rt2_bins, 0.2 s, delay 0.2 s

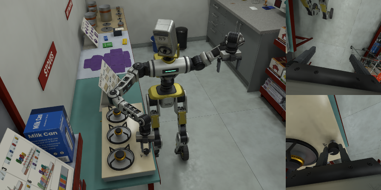R 569 -253 124, 27 -4 -96, 16 99 0, 33. L 330 310 490, 0 0 -100, 0 100 0, 110. Base. Camera 1514 -320 1285, -79 6 -61, 13 99 -6

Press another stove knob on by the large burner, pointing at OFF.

0 128 128 122 128 128 128 200 128 128 128 128 128 128 0 128 128 128
